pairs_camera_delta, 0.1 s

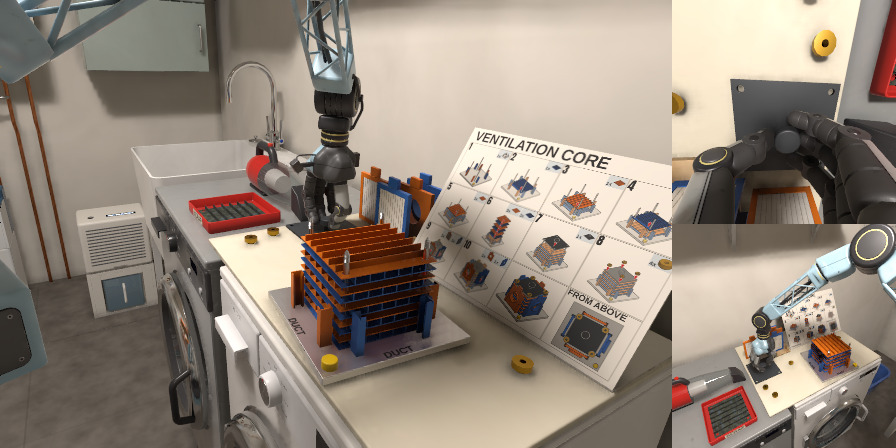R -17 -13 1017, -7 90 43, -49 -41 77, 29, tips 0 -23 175, 30 14 175, 0 29 179, -30 14 175. Base. Camera 402, 3 -93 -36

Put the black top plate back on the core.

position x=+0 y=-9 z=-3 rotation rx=-0.1 ry=+0.0 rz=-0.1 grip=-15 thumb thumb_x=+0 thumb_y=+15 thumb_z=-5 index index_x=+0 index_y=-1 index_z=+0 middle middle_x=+0 middle_y=-20 middle_z=-5 ring ring_x=+0 ring_y=-1 ring_z=+0 | base forward=+0 left=+0 turn_left=+0.0
